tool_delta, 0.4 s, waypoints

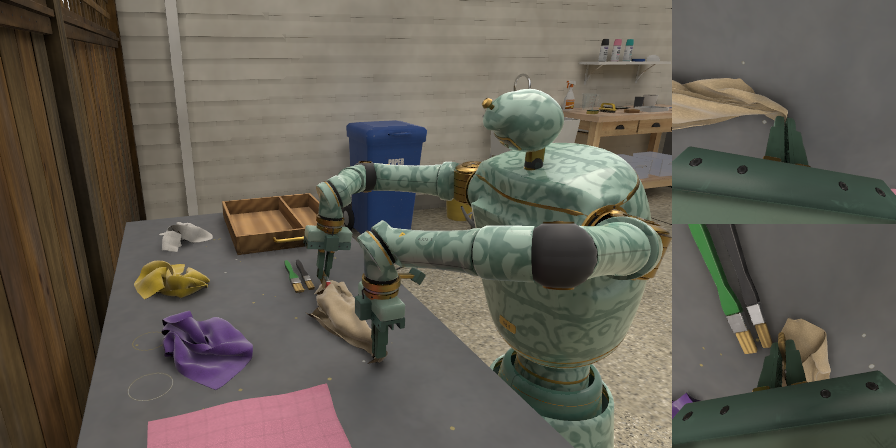R -34 521 1100, -13 99 -4, 96 14 26, 7. L 80 522 767, 0 100 0, 32 0 -95, 2. Base. Camera 563, 0 33 94, 100 0 0

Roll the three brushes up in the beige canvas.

R510501499500500499497 L500500500500499500501 B500500500
